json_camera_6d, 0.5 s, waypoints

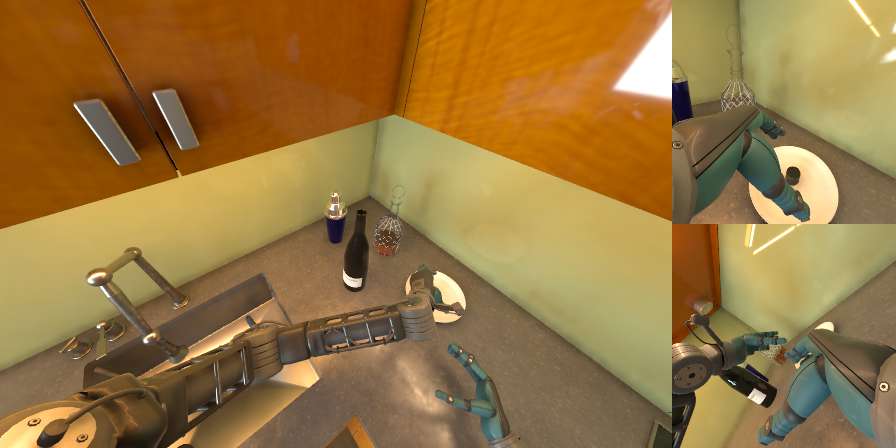R 270 351 537, -81 -41 42, 59 -57 58, 96, tips 15 -12 123, 21 106 124, 4 107 125, -13 107 122. L 300 194 663, 65 42 64, 9 79 -61, 96, tips 15 12 123, 23 -101 126, 6 -106 126, -10 -40 66. Base. Camera 742, 0 -71 -70
{"right": {"position": [0.270, 0.351, 0.537], "rotation": [-0.004, -0.715, -0.699, 0.585, -0.568, 0.578], "gripper": 0.096, "thumb": [0.015, -0.012, 0.123], "index": [0.021, 0.106, 0.124], "middle": [0.004, 0.107, 0.125], "ring": [-0.013, 0.107, 0.122]}, "left": {"position": [0.300, 0.194, 0.663], "rotation": [0.757, -0.455, -0.470, 0.092, 0.785, -0.613], "gripper": 0.096, "thumb": [0.015, 0.012, 0.123], "index": [0.023, -0.101, 0.126], "middle": [0.006, -0.106, 0.126], "ring": [-0.010, -0.040, 0.066]}, "base": [0.000, 0.000, 0.000]}

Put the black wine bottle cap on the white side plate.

{"right": {"position": [0.270, 0.351, 0.537], "rotation": [-0.004, -0.716, -0.699, 0.586, -0.568, 0.579], "gripper": 0.096, "thumb": [0.015, -0.013, 0.123], "index": [0.021, 0.106, 0.124], "middle": [0.004, 0.106, 0.126], "ring": [-0.013, 0.106, 0.122]}, "left": {"position": [0.298, 0.194, 0.656], "rotation": [0.757, -0.454, -0.469, 0.091, 0.785, -0.613], "gripper": 0.096, "thumb": [0.015, 0.012, 0.123], "index": [0.024, -0.106, 0.124], "middle": [0.006, -0.106, 0.125], "ring": [-0.010, -0.041, 0.066]}, "base": [0.000, 0.000, 0.000]}
